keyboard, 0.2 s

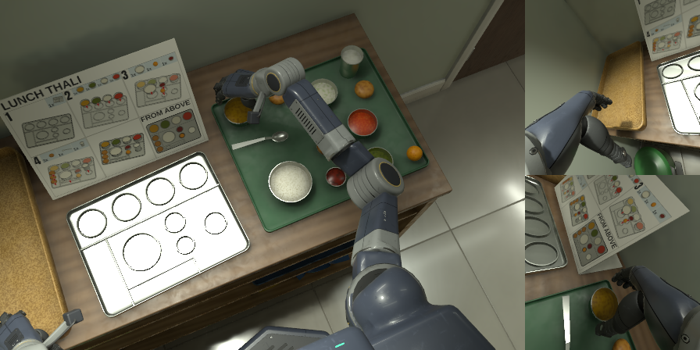R -60 1279 645, 1 100 -1, -91 1 42, 87, tips 15 -4 124, 21 99 125, 4 98 125, -12 99 122, -28 99 105. L -444 1169 86, 1 100 0, 80 0 -60, 96, tips 15 12 123, 21 -106 124, 4 -106 125, -13 -107 122, -28 -104 102. Base. Camera 1369, 0 94 34, 100 0 0

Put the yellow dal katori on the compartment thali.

R> a2 f16 w7 L> a2 f1 s2
